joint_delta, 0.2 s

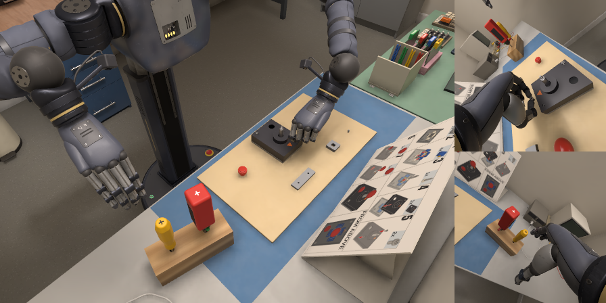R joints 82 95 -65 130 -100 73 -143, 419 -380 1112, 0 0 -100, 100 0 0, 96, tips 15 -12 123, 21 106 124, 4 106 125, -13 107 122, -28 104 102. L joints 79 41 -96 91 117 -47 -58, 513 81 914, 0 -10 -99, 2 99 -10, 0, tips 18 -34 106, 19 -55 107, 6 -43 71, -10 -40 63, -21 -40 57. Torso joints 723. Base. Camera 819 -462 1585, -48 42 -77, 70 71 -5

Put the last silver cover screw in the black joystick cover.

R498499498499498497500500 L495525484522500521504501t500498499i500501499m500500500r500500500l500500500 T501 B500500500
